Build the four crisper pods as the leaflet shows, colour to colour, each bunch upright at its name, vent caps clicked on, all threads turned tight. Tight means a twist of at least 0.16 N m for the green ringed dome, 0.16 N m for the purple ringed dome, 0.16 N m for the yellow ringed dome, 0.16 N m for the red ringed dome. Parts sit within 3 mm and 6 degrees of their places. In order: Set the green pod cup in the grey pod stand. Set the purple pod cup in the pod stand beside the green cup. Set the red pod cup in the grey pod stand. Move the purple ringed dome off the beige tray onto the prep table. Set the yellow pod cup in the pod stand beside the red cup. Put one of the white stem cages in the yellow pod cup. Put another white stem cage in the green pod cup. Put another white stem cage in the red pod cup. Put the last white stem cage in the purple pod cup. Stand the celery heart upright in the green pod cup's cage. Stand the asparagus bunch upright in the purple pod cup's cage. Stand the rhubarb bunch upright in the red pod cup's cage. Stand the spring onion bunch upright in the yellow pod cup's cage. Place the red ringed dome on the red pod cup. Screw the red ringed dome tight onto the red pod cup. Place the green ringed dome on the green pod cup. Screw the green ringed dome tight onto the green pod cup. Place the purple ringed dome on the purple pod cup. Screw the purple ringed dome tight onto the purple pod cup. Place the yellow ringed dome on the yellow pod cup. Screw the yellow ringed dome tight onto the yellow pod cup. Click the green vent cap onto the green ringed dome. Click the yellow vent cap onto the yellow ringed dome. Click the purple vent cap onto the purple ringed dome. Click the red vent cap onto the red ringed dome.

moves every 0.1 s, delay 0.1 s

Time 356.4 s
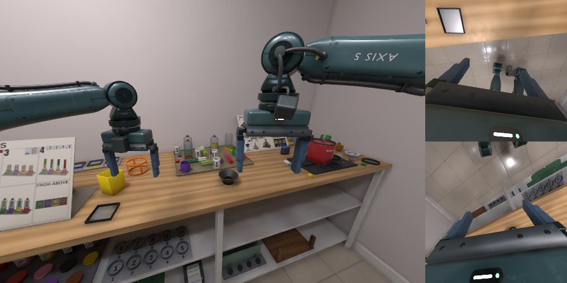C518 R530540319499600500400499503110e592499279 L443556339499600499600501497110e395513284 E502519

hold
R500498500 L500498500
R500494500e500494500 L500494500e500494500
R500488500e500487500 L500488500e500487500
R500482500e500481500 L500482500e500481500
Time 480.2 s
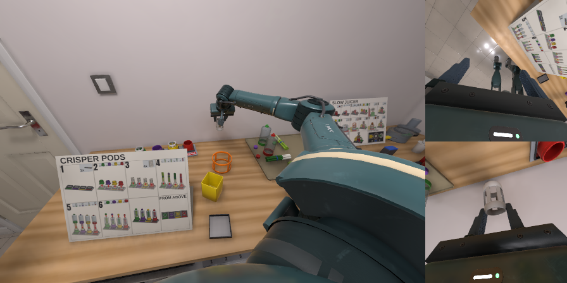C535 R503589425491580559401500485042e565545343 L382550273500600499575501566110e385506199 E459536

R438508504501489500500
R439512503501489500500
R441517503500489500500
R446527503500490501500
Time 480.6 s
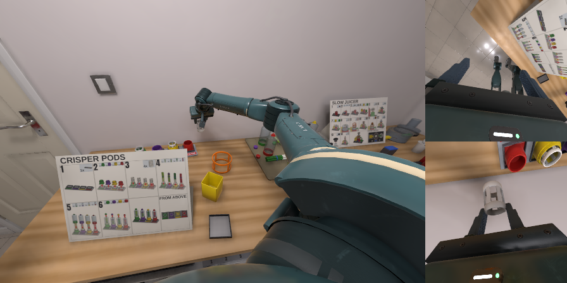C535 R476594426481580557405500469042e544548347 L382550273500600499575501566110e385506199 E459536

R454535502501492501500
R470536501501495500500
R486531501500497500500
R496520501
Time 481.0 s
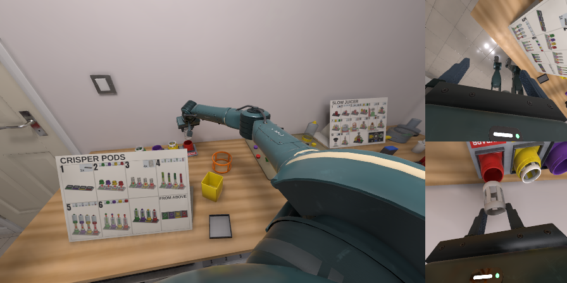C535 R462609427476580555408500461042e530554346 L382550273500600499575501566110e385506199 E459536

R499510500
hold
R501501500
hold
hold
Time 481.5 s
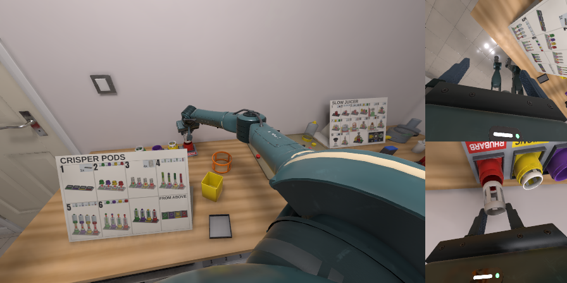C535 R462611427476580555408500461042e529555346 L382550273500600499575501566110e385506199 E459536

hold
R500504499
R499509499
R499511499
R500512500
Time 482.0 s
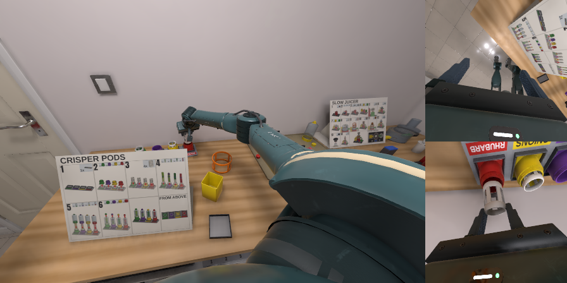C535 R462614427476580555408500461042e529557345 L382550273500600499575501566110e385506199 E459536

R500517500
R500522499
R500523500
R500518500
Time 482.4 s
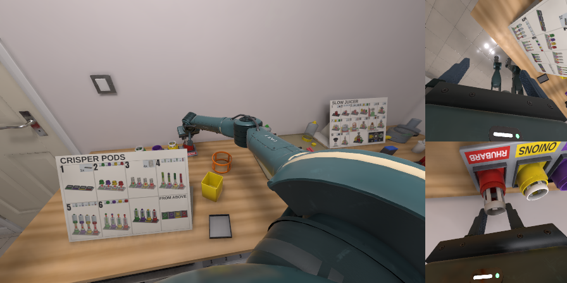C535 R462622427476580555408500461042e526561344 L382550273500600499575501566110e385506199 E459536

R500510499
hold
hold
R500500500500500500513
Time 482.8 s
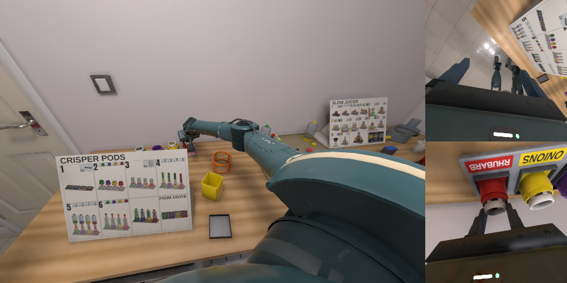C535 R462625426476580555408500461042e525562344 L382550273500600499575501566110e385506199 E459536

hold
hold
hold
R500495500
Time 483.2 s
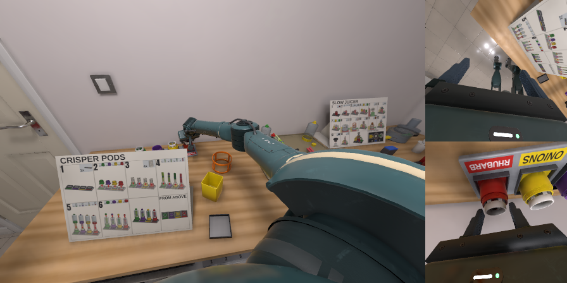C535 R462625426476580555408500461055e525562344 L382550273500600499575501566110e385506199 E459536

R500486500
R509478498499502499500
R525474495498506499500
R541476491497511499505
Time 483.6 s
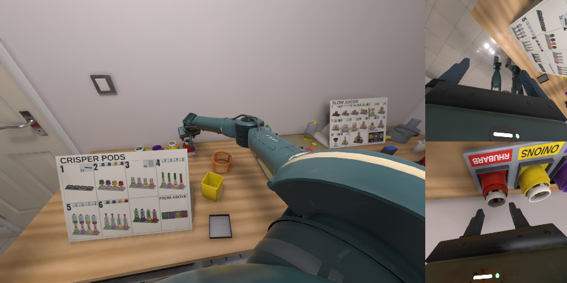C535 R466616425479581555407500464055e533557346 L382550273500600499575501566110e385506199 E459536

R554482487496514499500
R560487485496516499500
R562491485495517499500
R562494485495517499500
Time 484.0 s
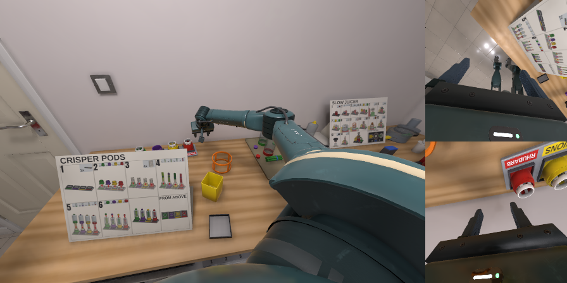C535 R491610419492584554401500486060e554552346 L382550273500600499575501566110e385506199 E459536

R563496484495517500500
R563498484495517500500
R562498484494517500500
R562498484494517500500
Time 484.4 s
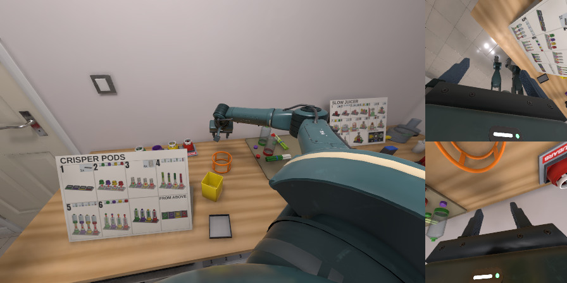C535 R517608413505588548401500511060e573549340 L382550273500600499575501566110e385506199 E459536

R562498483495517501500
R562498483495517501500
R561498484495517501500
R560498484495517501500
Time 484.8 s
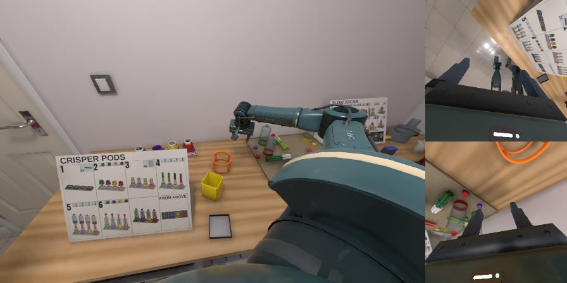C535 R544608405515591539407500536060e588545331 L382550273500600499575501566110e385506199 E459536

R561498483496516502500
R560498483496516502500
R560497484496517502500
R560498484496517502500e520495477
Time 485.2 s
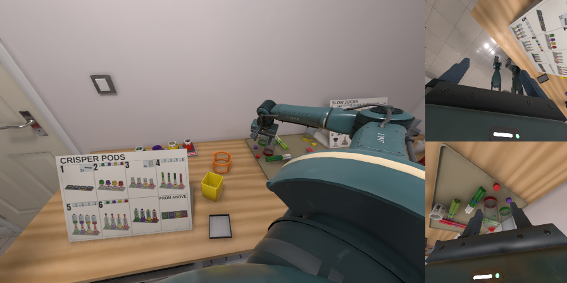C535 R574606397521594528420500560060e599541320 L382550273500600499575501566110e385506199 E459536

R560498483496517503500e519497477
R560499483496516503500e516497477
R559501484496516503500
R559505484497517503500
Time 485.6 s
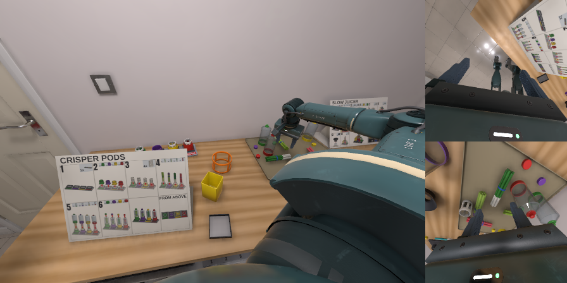C535 R596606391521596518435500576060e606540310 L382550273500600499575501566110e385506199 E459536

R558509484497517504500
R556516484498516504500
R553524485498514503500e502503498
R541530489498511502500e499508502
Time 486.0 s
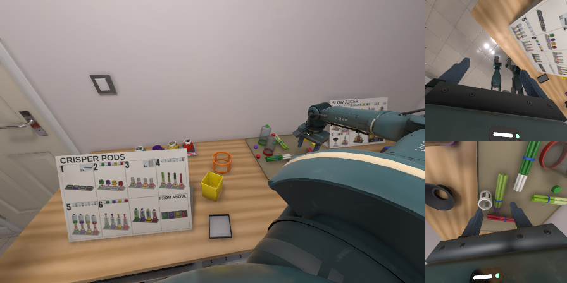C535 R623615383519598509457500590060e608539306 L382550273500600499575501566110e385506199 E459536

R523531494499507501500e496507508
R509525498
R503514499
R500505500
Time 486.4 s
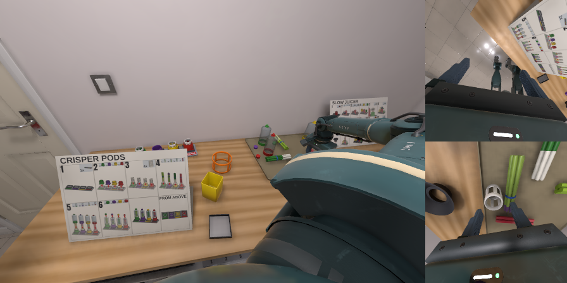C535 R627624382518598507461500592060e607541309 L382550273500600499575501566110e385506199 E459536

R500501500
hold
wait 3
R500505498
R500511496
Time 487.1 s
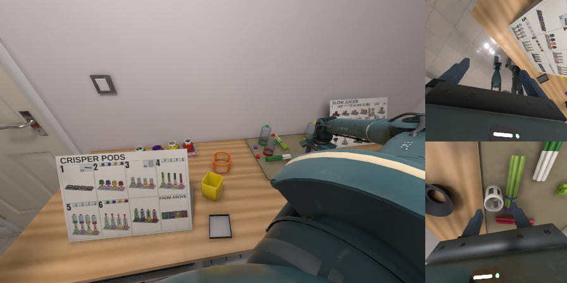C535 R627625382519598508461500592060e606541309 L382550273500600499575501566110e385506199 E459536

R500514497
R500513499
R500507500
hold
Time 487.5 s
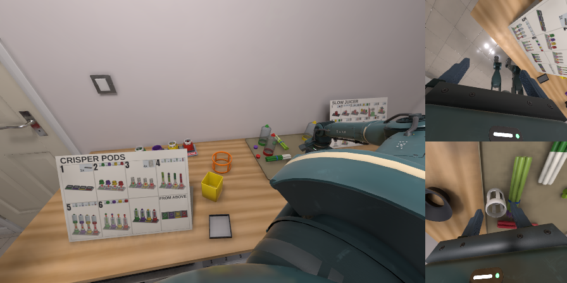C535 R627630381519598507461501592060e606542311 L382550273500600499575501566110e385506199 E459536

hold
R500500500500500501487
hold
hold
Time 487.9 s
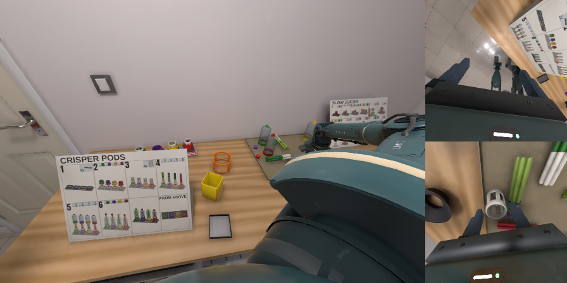C535 R627630381518598508461500592049e606542311 L382550273500600499575501566110e385506199 E459536

hold
R500500500500500500491
hold
hold
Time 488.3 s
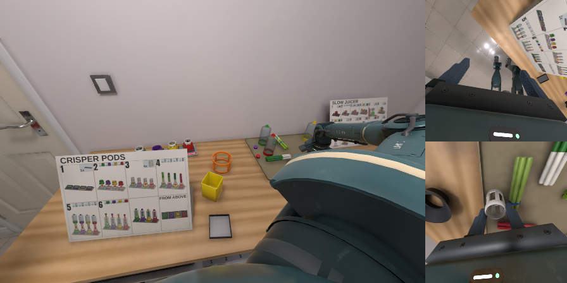C535 R627630381518598508461500592043e606542311 L382550273500600499575501566110e385506199 E459536

hold
R500500500500500500494
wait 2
R500499500
R500494500
R500487500
R500475500
R500462500
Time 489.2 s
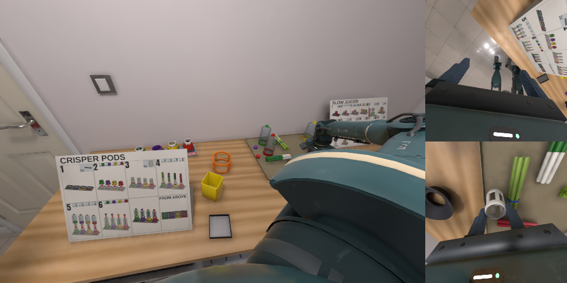C535 R627622381518598508460500592043e607541308 L382550273500600499575501566110e385506199 E459536

R500452500
R500447500e507496485
R500446501500500499500
R500448501
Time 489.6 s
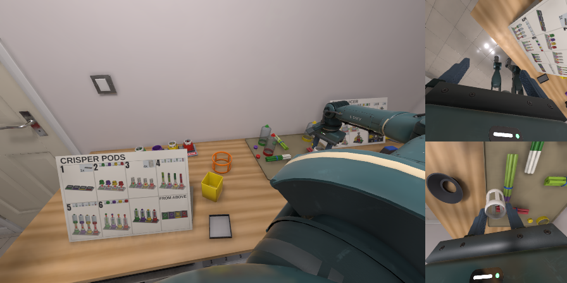C535 R627602381518598508460500592043e610538303 L382550273500600499575501566110e385506199 E459536

R500457500
R500471500
R500484500
R500494501
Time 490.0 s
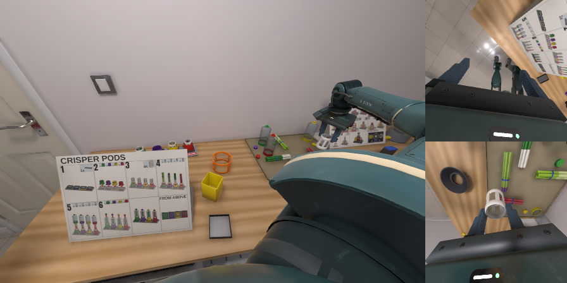C535 R627588381518598508460500592043e610536302 L382550273500600499575501566110e385506199 E459536

hold
hold
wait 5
B501501504
B502503517
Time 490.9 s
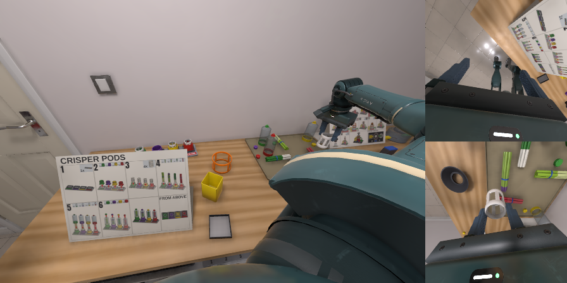C535 R627588381518598508460500592043e610536302 L382550273500600499575501566110e384506199 E459536

R499500500 B505505535
B507507551
B508509560
B508510564
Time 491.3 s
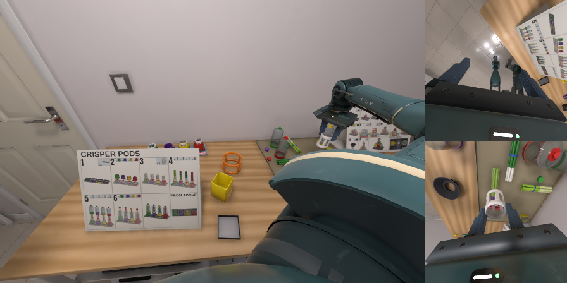C535 R627588381518598508460500592043e607536305 L382550273500600499575501566110e384506196 E459536

B508509562
B507508555
B505506541
B503503523
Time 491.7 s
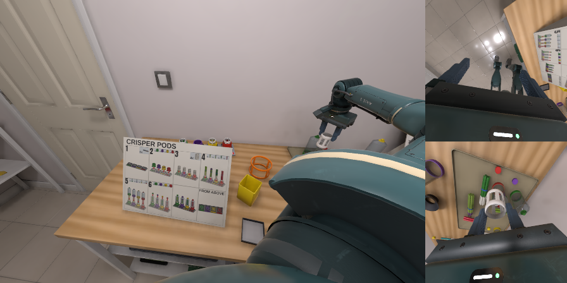C535 R627588381519598507460501592043e610536302 L382551273500600499575500566110e385506199 E459536

B502501510
B503501515
B505503531
B508505548
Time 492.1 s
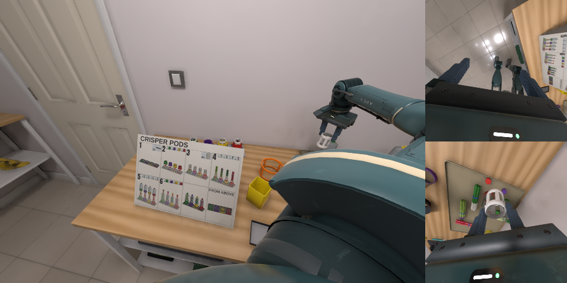C535 R627588381518598508460500592043e609536302 L382550273500600499575501566110e384506199 E459536

B511507559
B512507564
B511506563
B509505555
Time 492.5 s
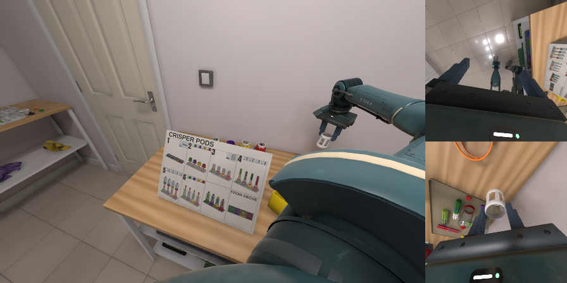C535 R627588381518598508460500592043e608536305 L382550273500600499575501566110e385506196 E459536

B507504542
B504503525
hold
hold
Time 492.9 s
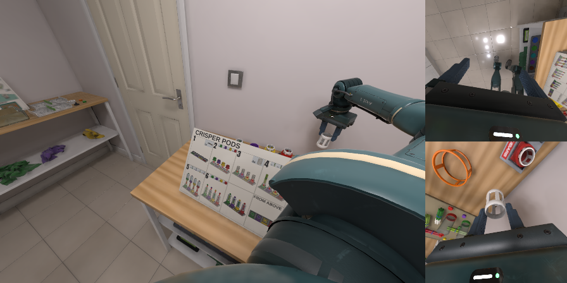C535 R627588381519598507460501592043e610536302 L382551273500600499575500566110e385506199 E459536

hold
hold
hold
hold
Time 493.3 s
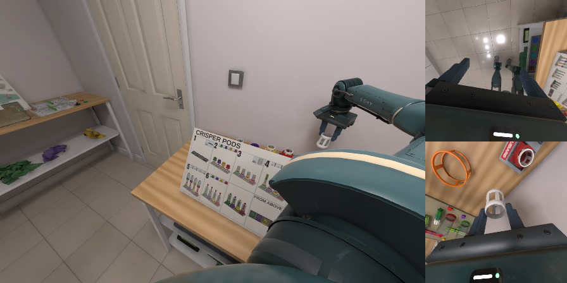C535 R627588381518598508460500592043e610536302 L382550273500600499575501566110e385506199 E459536

hold
R496492502500498500500
R490484506500496500500
R473485516500489500500
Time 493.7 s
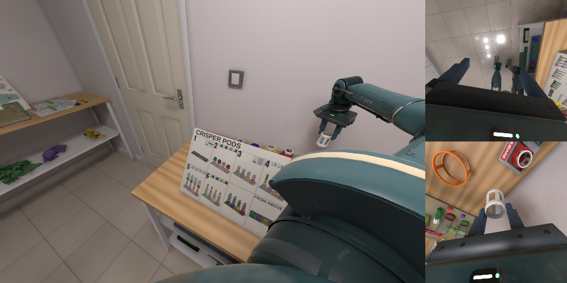C535 R625585382518598508458500591043e610536303 L382550273500600499575501566110e384506199 E459536

R457491525500482500500
R448499530500479500500
R447506531500478500500
R447511531500477500500
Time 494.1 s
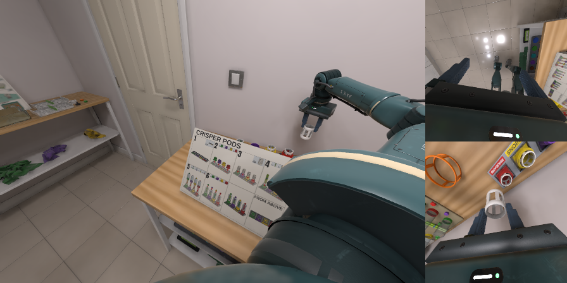C535 R605583394515598513433500575043e604537313 L382550273500600499575501566110e385506199 E459536

R446514531500477500500
R447516530500478501500
R448519530500479501500
R450523529500479500500
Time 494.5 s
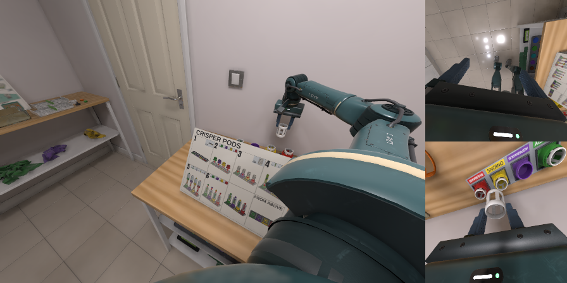C535 R582590407509598517413500549043e594542325 L382550273500600499575501566110e385506199 E459536

R452528527501480500500
R459534523501483500500
R468538518500487500500e475510517
R482532510500492500500
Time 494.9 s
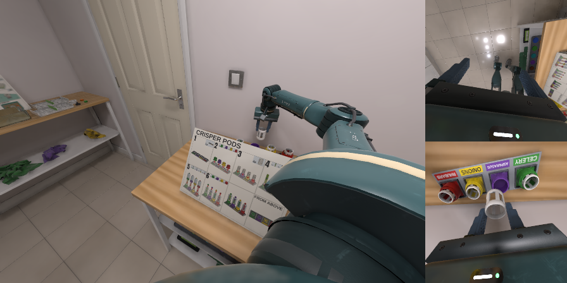C535 R564605417505598519403500524043e582548335 L382550273500600499575501566110e385506199 E459536

R493520504
R499512500
R500507500
R501503500
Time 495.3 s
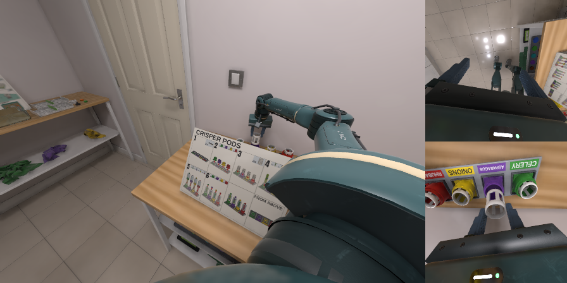C535 R562611419504598519402500522043e580549336 L382550273500600499575501566110e385506199 E459536

hold
hold
hold
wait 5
R501505499
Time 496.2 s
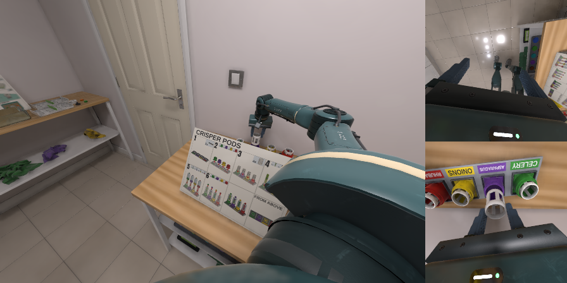C535 R562611418504598519402500522043e580549336 L382550273500600499575501566110e385506199 E459536

R501511498
R501513498
R500513499
R500517499
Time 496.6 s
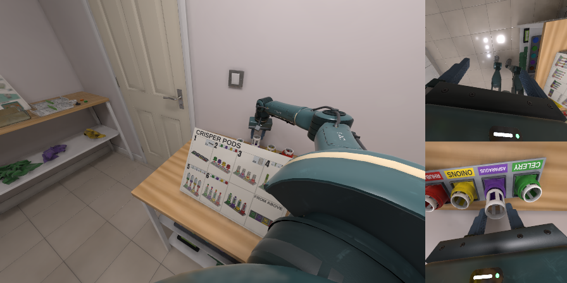C535 R563615418505598519402500522043e580550336 L382550273500600499575501566110e385506199 E459536

R500522500
R500522500
R500518500
R500510500
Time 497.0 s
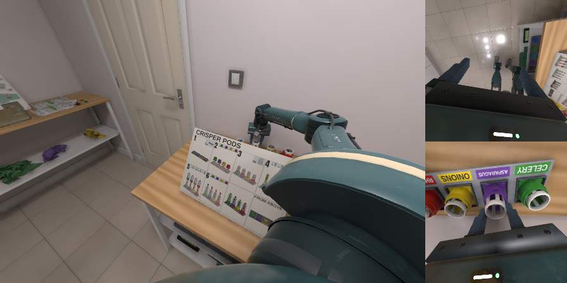C535 R563624418505598519402500522043e578553336 L382550273500600499575501566110e385506199 E459536

R500503500
hold
R500500500
R500500500500500500513
hold
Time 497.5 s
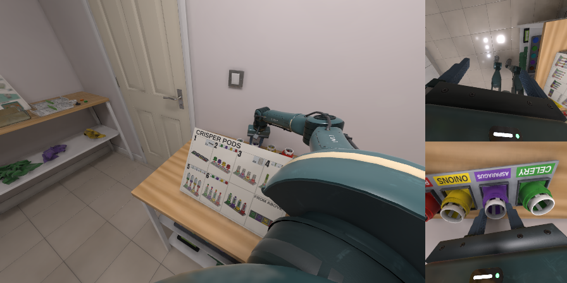C535 R562626418505598519402500522044e578554337 L382550273500600499575501566110e385506199 E459536

hold
hold
R501499500
R501493500
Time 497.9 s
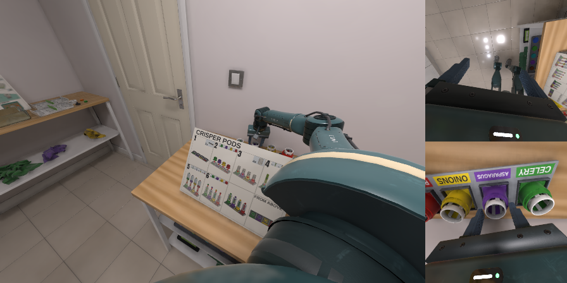C535 R563626418505598519402500522056e578554337 L382550273500600499575501566110e385506199 E459536

R500485500
R500472500
R499460501
R500455500
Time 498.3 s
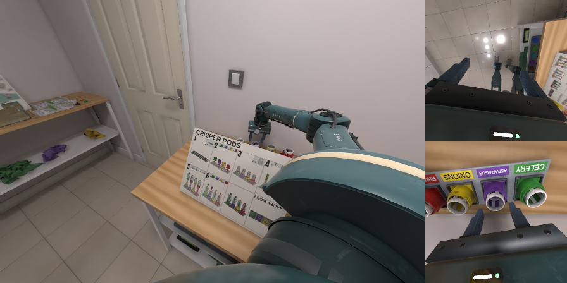C535 R563614418504598520402500522056e580550336 L382550273500600499575501566110e385506199 E459536

R499457500
R500467500
R500479500
R500491501
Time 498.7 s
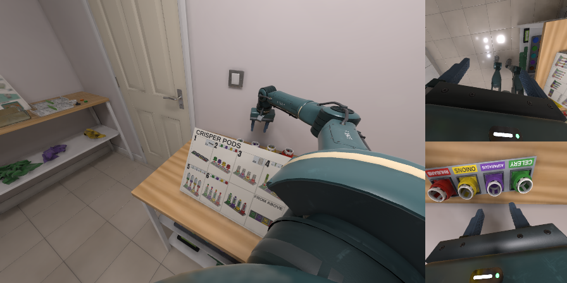C535 R563599418504598519402500522056e582547335 L382550273500600499575501566110e385506199 E459536

R500498500
R500500500
hold
B499500499
B491499490
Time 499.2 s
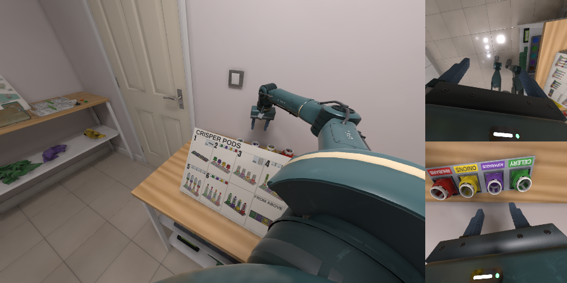C535 R563599418504598519402500522056e582546335 L382550273500600499575501566110e385506199 E459536

B479498477
B471498469
B475498474
B486498486
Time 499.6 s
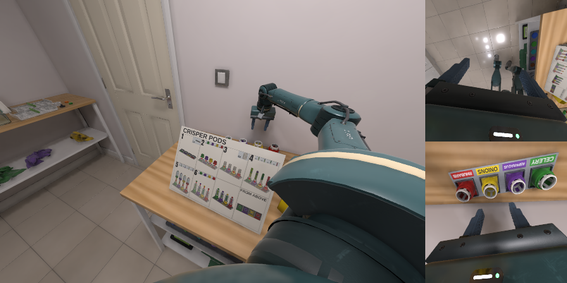C535 R562599418504598519403500522056e581546336 L382550273500600499575501566110e384506200 E459536

B491495488
B484488476
B471480460
B460475448
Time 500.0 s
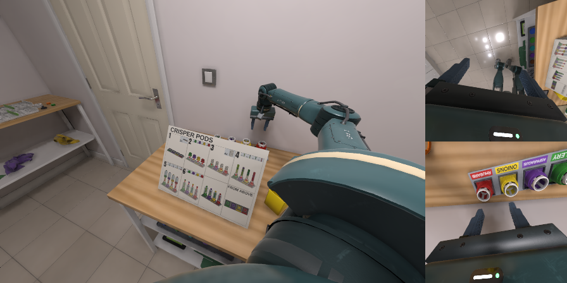C535 R563599418505598519402501522056e582546335 L382551273500600499575500566110e386506199 E459536

B455472442
B457473443
B462476450
B471482461
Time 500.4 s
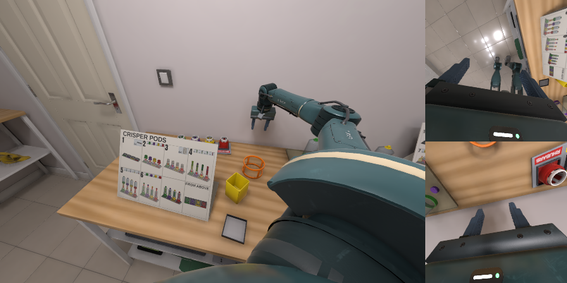C535 R563600418504598519402500522056e581546335 L382550273500600499575501566110e384506199 E459536

B483489476
B493495490
B496495492
B491488483
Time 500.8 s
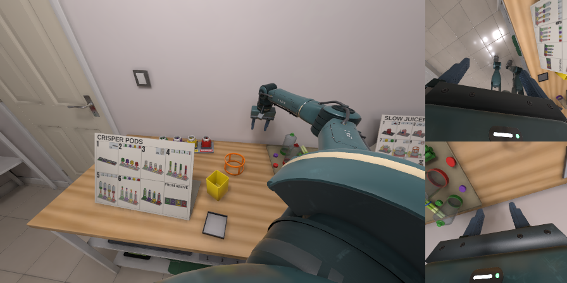C535 R563599418504598519402500522056e582546335 L382550273500600499575501566110e385506199 E459536

B484480471
B478474462
B474470456
B472468453
